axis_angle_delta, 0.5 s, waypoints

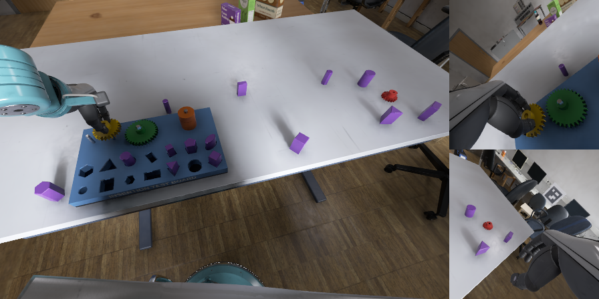R 487 -464 163, 0 0 -100, 50 -87 0, 35, tips 15 22 124, 21 72 126, 4 72 125. L 468 306 85, 1 0 -100, -92 -39 -1, 15, tips 15 -31 124, 21 -62 125, 4 -60 125. Camera 182 4 428, 55 3 -83, 5 -100 0

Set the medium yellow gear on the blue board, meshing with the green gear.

right position: 0.0 0.0 0.0; gripper: 3.5; thumb: 0.0 0.0 0.0; index: 0.0 0.0 0.0
left position: 0.0 0.0 -1.3; rotation: -0.40 -0.50 0.77 0.1; gripper: 0.1; thumb: 0.2 -1.7 -0.5; index: -0.1 1.2 -0.4; middle: 0.0 0.5 -0.2
